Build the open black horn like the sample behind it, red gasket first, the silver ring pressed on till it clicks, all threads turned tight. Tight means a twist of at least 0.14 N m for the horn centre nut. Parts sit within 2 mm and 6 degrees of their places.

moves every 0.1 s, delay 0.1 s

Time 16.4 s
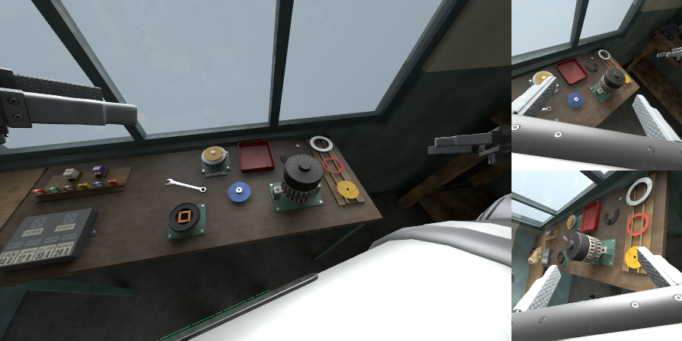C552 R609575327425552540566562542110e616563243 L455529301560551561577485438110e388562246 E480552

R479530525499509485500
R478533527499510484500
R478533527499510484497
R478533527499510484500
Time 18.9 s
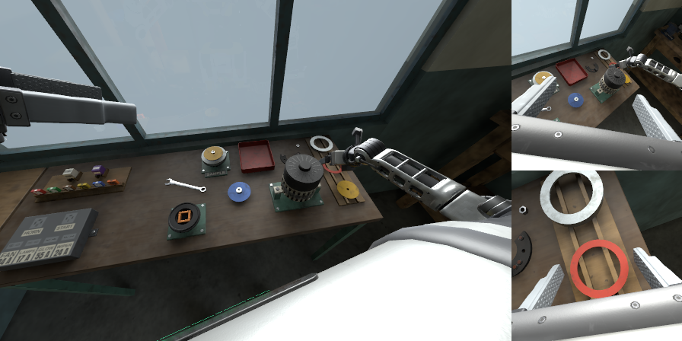C552 R580634365498584555600500502100e608572270 L455529301560551561577485438110e388561247 E480552

R500501500
hold
hold
R500500500500500500482
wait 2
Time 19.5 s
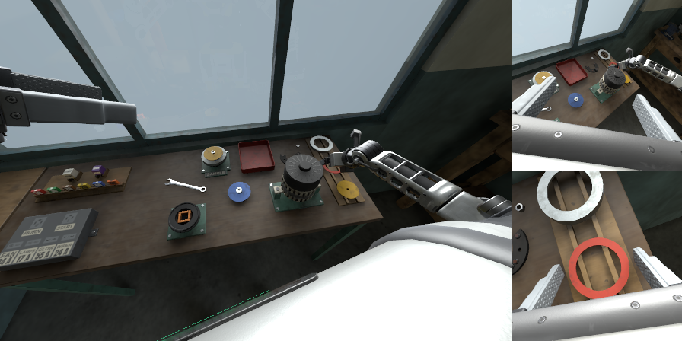C552 R580635365499584555600500502091e607573270 L455529301560551561577485438110e388561247 E480552

hold
R500494500
R500483500
R497469502
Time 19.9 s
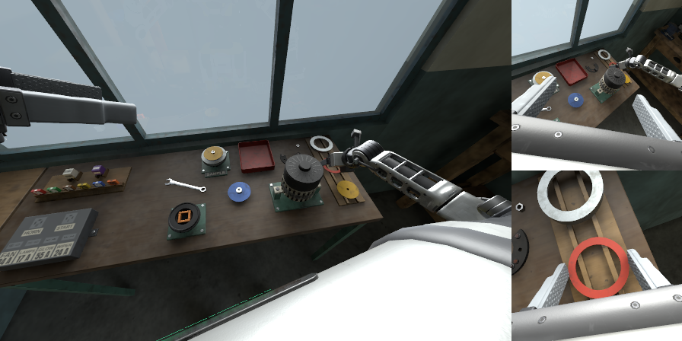C552 R580634365499584555600500503083e608573270 L455529301560551561577485438110e388561247 E480552

R491458504500498500500
R482455509500496500500
R472459514500494500500
R464465516499492500500
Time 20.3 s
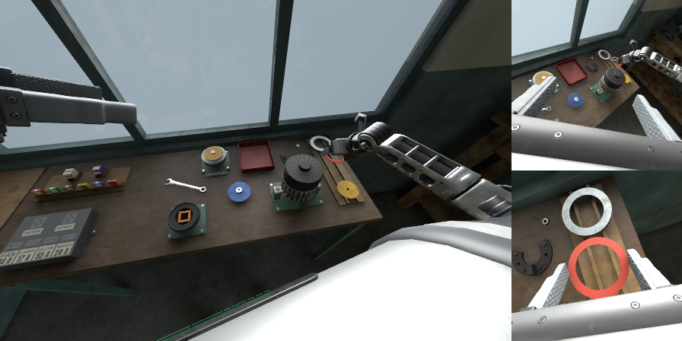C552 R576618367497583555600500505083e611567273 L455529301560551561577485438110e388561247 E480552

R460467516499490500500
R456471512500489501500
R452476506500488501500
R449483497500486500500
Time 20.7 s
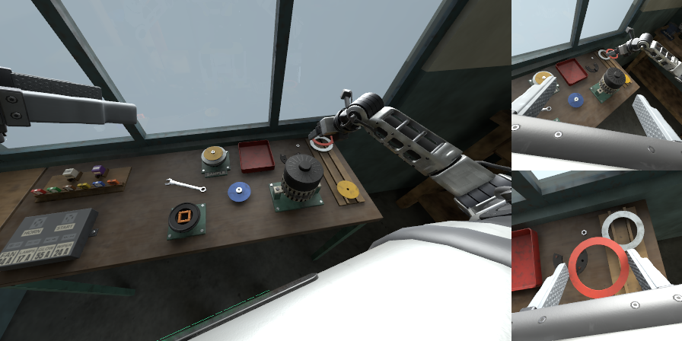C552 R559604373490584554598500519083e605567285 L455529301560551561577485438110e388561247 E480552

R448490489500484500500
R448497483500483500500
R448500480500483500500
R448500479500483501500
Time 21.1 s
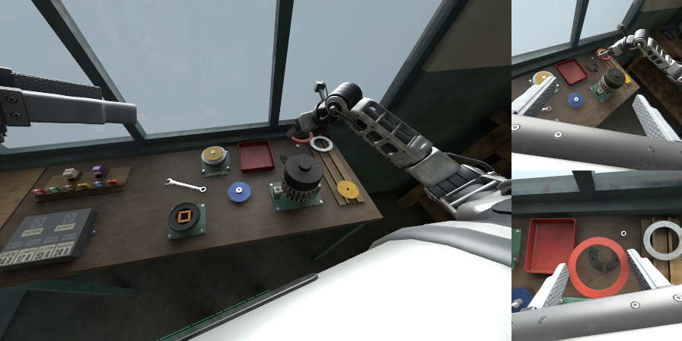C552 R537599370478584550591500541083e597570292 L455529301560551561577485438110e388561247 E480552

R449500479500484501500
R449501478500484500500
R449502476500483500500
R451504474500483501500
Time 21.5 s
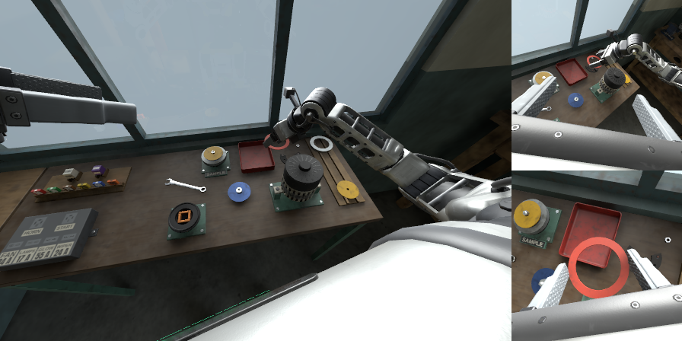C552 R514599360467584543579500562083e589575296 L455529301560551561577485438110e388561247 E480552

R453506472500484501500
R454509470500484500500
R456511469500484500500
R457513468500484500500e475512499
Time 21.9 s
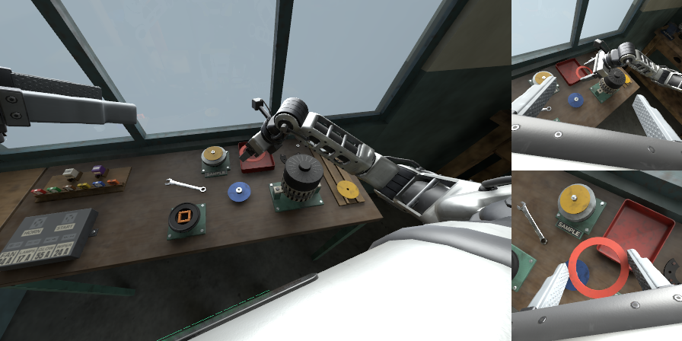C552 R494602348457584534561500579083e578579299 L455529301560551561577485438110e388561247 E480552

R458514467499484500500e474512498
R458514467499485500500
R458513467500485501500
R459513467500484501500
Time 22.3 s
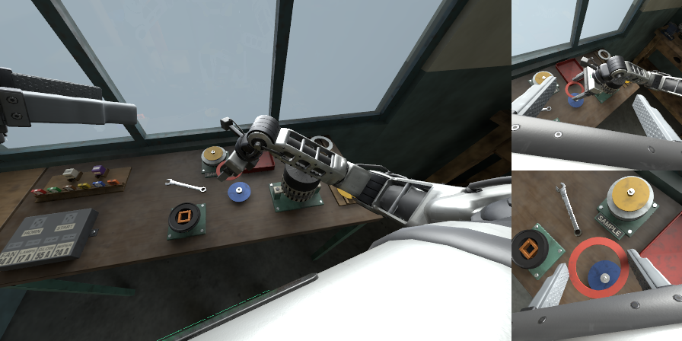C552 R475608334451584522541500591083e567584299 L455529301560551561577485438110e388561247 E480552

R459513466500484500500
R459513466500485500500
R459513466500485500500
R461514468500485500500
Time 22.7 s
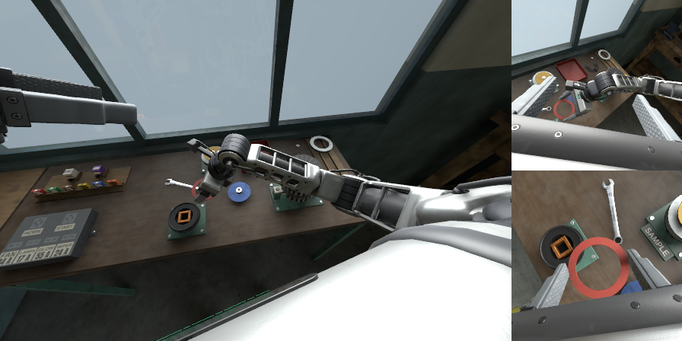C552 R457613320447584510518500598083e554586299 L455529301560551561577485438110e388561247 E480552

R464514471500486501500
R473515478500490500500
R484517487500494500500
R493514494
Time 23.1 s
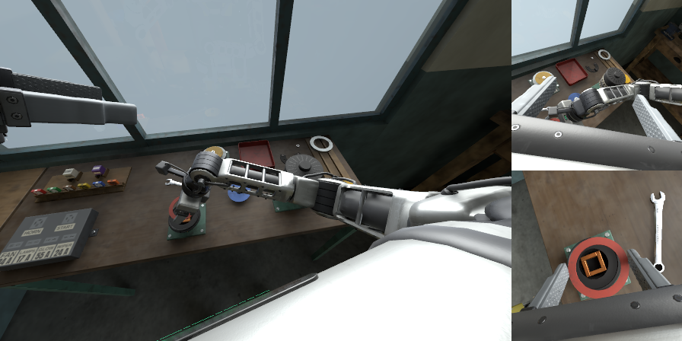C552 R442620308446584500499500600083e542586297 L455529301560551561577485438110e388561247 E480552

R499507498
hold
hold
hold
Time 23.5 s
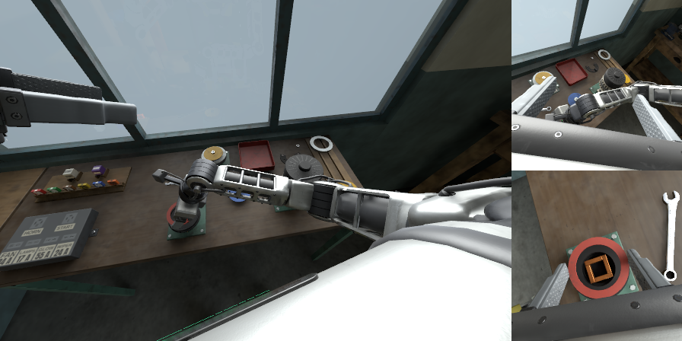C552 R440623306446584498496500600083e541587296 L455529301560551561577485438110e388561247 E480552

R501505499
R502510498
R502511498
R501508499
R501505500
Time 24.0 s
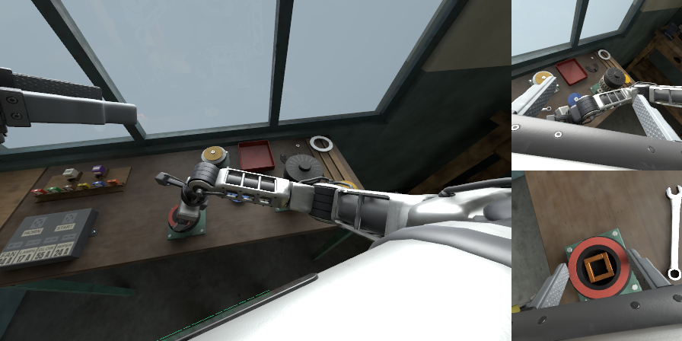C552 R441626306446584498497500600083e541588295 L455529301560551561577485438110e388561247 E480552

hold
hold
R500501500500500500513
hold
